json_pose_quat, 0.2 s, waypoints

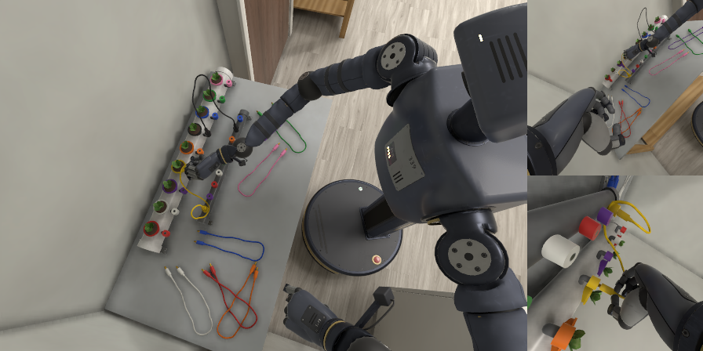R 722 -192 140, 90 -39 -17, 40 92 0, 0, tips 18 38 105, 19 54 107, 7 43 72, -10 40 64, -21 39 57. L 381 282 401, 0 0 -100, -77 64 0, 11, tips 17 -29 106, 17 -66 108, 6 -43 74, -10 -40 66, -22 -39 60. Base. Camera 429 223 1106, 2 -33 -94, -99 11 -5
{"right": {"position": [0.722, -0.192, 0.140], "rotation": [0.629, 0.158, 0.750, -0.131], "gripper": 0.000, "thumb": [0.018, 0.038, 0.105], "index": [0.019, 0.054, 0.107], "middle": [0.007, 0.043, 0.072], "ring": [-0.010, 0.040, 0.064], "little": [-0.021, 0.039, 0.057]}, "left": {"position": [0.381, 0.282, 0.401], "rotation": [0.000, -0.423, 0.906, 0.000], "gripper": 0.011, "thumb": [0.017, -0.029, 0.106], "index": [0.017, -0.066, 0.108], "middle": [0.006, -0.043, 0.074], "ring": [-0.010, -0.040, 0.066], "little": [-0.022, -0.039, 0.060]}, "base": [0.000, 0.000, 0.000]}

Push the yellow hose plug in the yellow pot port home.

{"right": {"position": [0.722, -0.192, 0.138], "thumb": [0.021, 0.055, 0.095], "index": [0.023, 0.037, 0.096], "middle": [0.007, 0.043, 0.069], "ring": [-0.010, 0.040, 0.061], "little": [-0.020, 0.040, 0.055]}, "left": {"rotation": [0.001, -0.423, 0.906, 0.000], "middle": [0.006, -0.043, 0.075], "little": [-0.021, -0.039, 0.060]}}
